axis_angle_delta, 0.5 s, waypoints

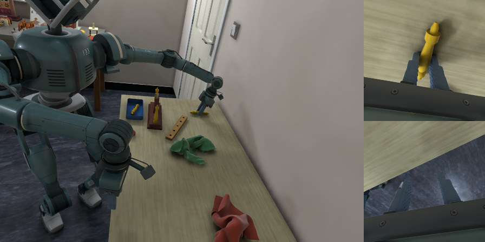R 614 -149 155, 0 0 -100, 62 -79 0, 46. L 345 625 14, -19 -23 -95, 78 -62 0, 19. Base. Camera 954 -401 696, -48 69 -54, 74 65 17

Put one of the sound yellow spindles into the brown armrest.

right position: 0.0 0.0 0.0
left position: 0.0 0.0 7.0; rotation: 0.61 -0.75 0.26 0.1; gripper: 0.0
base: 0.0 0.0 0.0
